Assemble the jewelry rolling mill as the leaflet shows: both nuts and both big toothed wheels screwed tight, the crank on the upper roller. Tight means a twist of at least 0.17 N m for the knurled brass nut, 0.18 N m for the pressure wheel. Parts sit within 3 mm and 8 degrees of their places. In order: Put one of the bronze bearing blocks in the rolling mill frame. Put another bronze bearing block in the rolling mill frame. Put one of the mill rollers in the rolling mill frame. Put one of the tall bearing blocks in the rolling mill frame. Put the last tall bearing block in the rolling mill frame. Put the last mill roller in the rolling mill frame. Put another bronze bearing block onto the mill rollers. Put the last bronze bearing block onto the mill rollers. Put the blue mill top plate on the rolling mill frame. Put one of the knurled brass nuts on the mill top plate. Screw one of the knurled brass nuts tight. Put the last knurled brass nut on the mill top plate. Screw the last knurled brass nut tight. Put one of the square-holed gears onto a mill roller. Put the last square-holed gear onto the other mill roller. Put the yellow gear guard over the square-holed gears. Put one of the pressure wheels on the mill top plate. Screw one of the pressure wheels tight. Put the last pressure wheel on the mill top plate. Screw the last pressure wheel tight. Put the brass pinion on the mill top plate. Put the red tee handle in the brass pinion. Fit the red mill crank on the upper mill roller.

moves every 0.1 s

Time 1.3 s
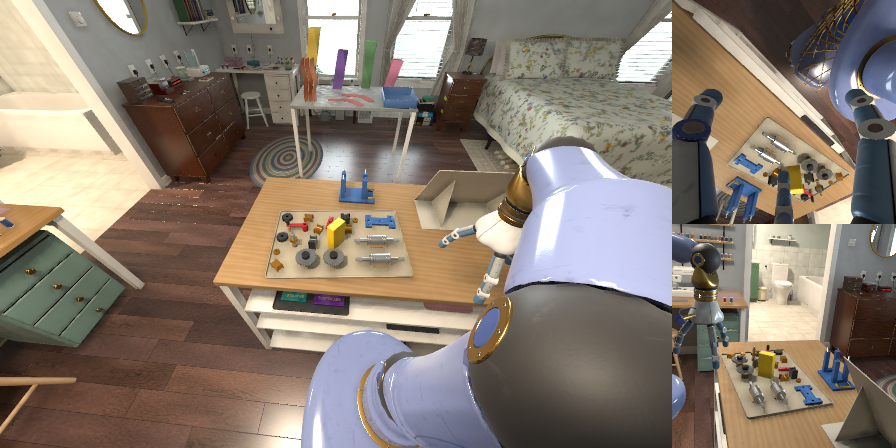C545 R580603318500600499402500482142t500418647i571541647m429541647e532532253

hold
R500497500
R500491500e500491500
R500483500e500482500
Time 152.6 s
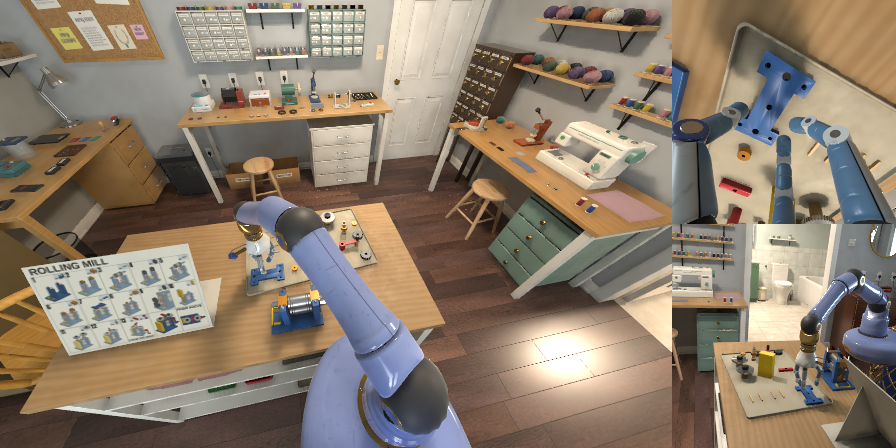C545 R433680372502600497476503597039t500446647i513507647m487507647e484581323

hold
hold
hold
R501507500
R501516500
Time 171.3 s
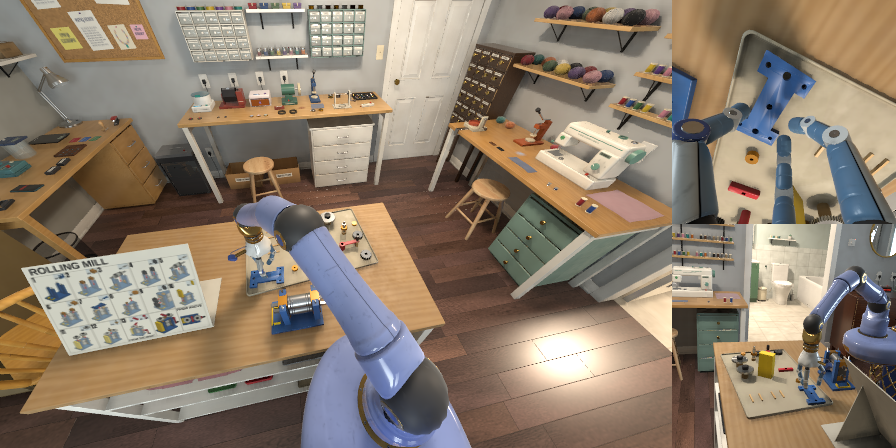C545 R434680370501600497481503598038t500449647i513507647m487507647e484579321

hold
hold
hold
R500508499
R499516499
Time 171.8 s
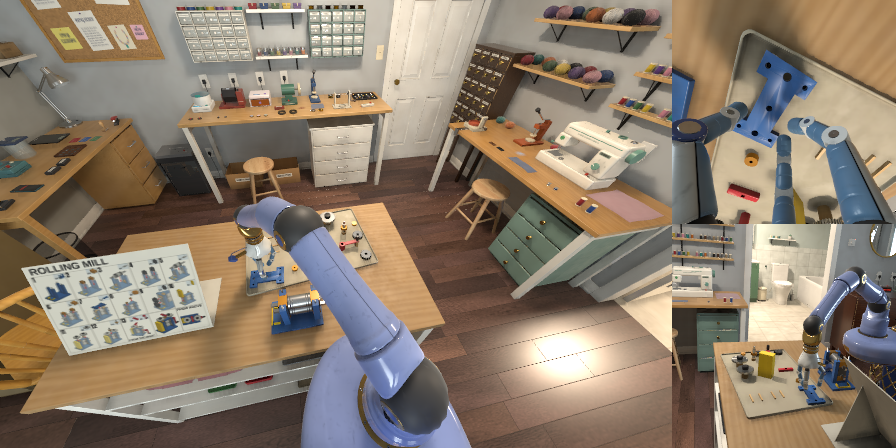C545 R434682370501600497481503598038t500446646i512507647m488507647e484579322

R500521500
R500521499
R501517498
R501511498
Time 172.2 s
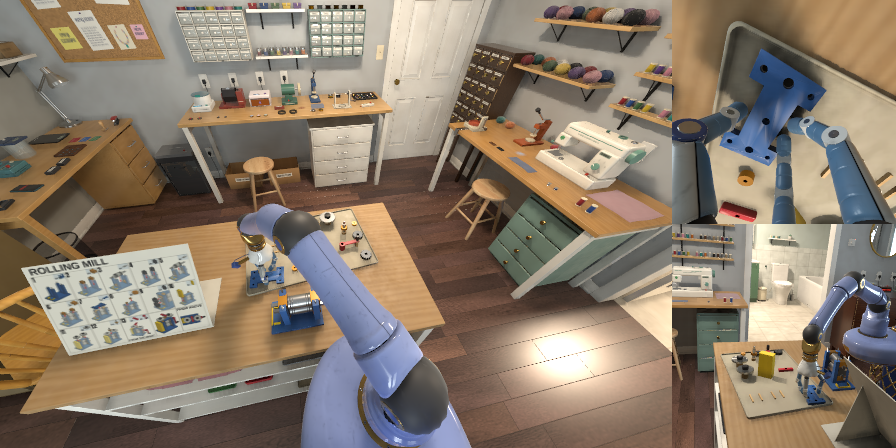C545 R434690369501600497481503598038t500446646i512507647m488507647e483584323

R501506498
R500503499500501500500
R500503499i500501501m500500501
Ri501502501
Rt500503500i499500501m501499501
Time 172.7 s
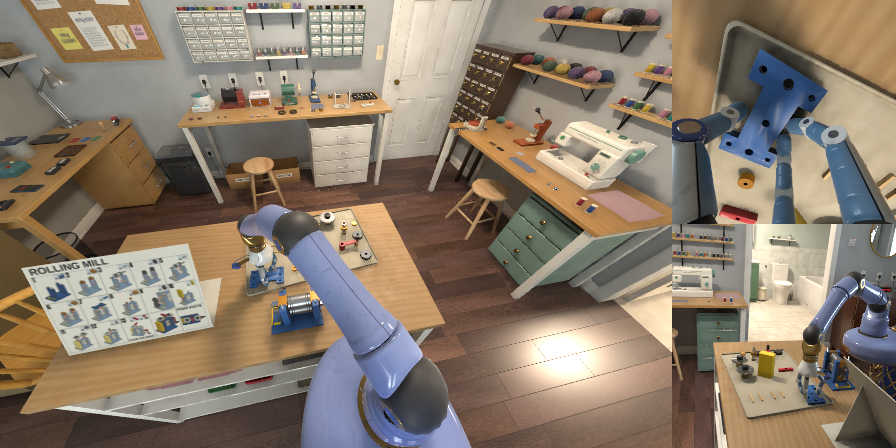C545 R433691369501600498481502598037t500446646i511506646m489507646e482584323

Rt500505500i496498500m504498500
Rt500505500
Rt500505500i496498500m504498500
Rt500501500i497498500m503498500
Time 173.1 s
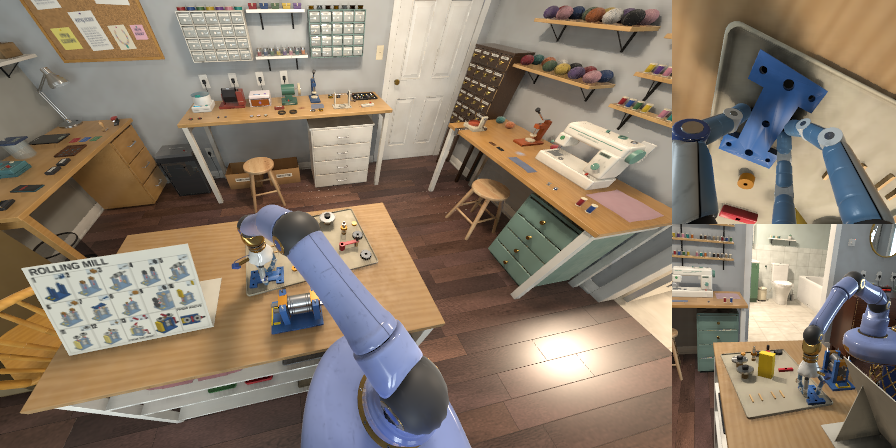C545 R433691369501600498481502598030t500450646i508505646m492505646e482584323

Ri497498501m503498501
Ri496498500m503498500
Rt500505500i495497497m505497497
Rt500516498i485492489m515491489
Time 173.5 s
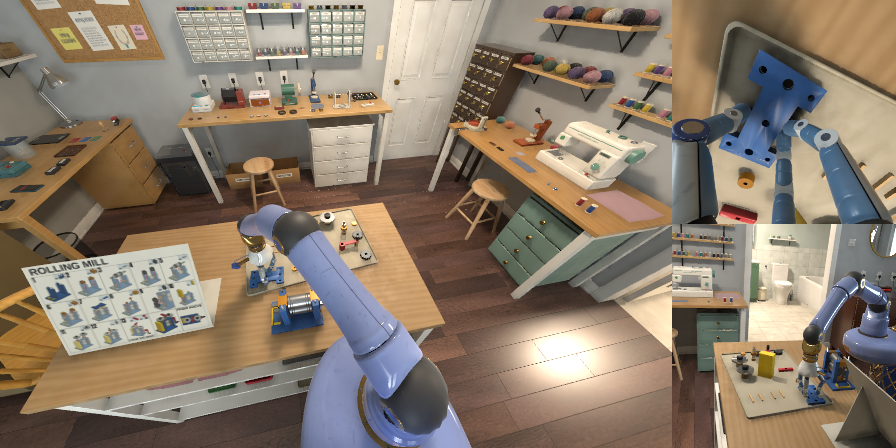C545 R433691369501600498481502598026t500450647i506503646m494503646e482584323

Rt500525495i476486480m524486480
Rt500527494i474485478m526485478
Rt500527494i474485478m526485478
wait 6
R500489500
